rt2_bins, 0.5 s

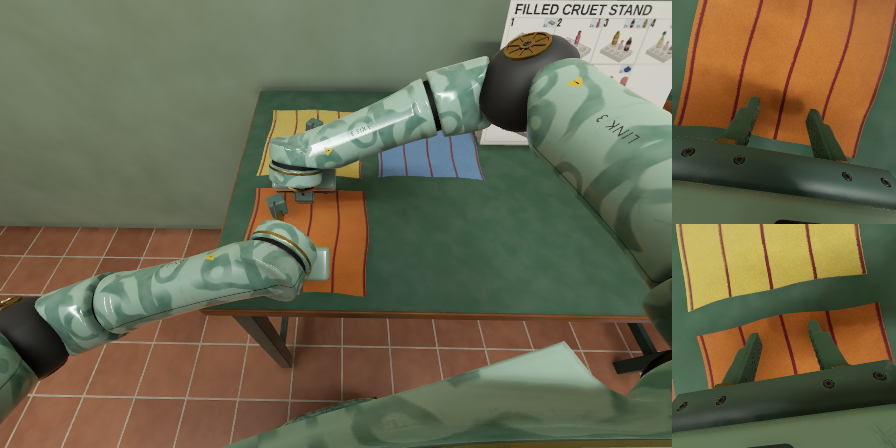R 571 -74 838, 48 -14 -87, -27 -96 0, 56. L 397 -18 838, 40 -12 -91, -28 -96 1, 56. Base. Head -15 56. Camera 149 -18 1326, 54 -14 -83, -26 -97 0

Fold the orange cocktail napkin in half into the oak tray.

0 128 128 123 128 128 128 126 128 128 124 128 128 128 125 128 128 128 128 128
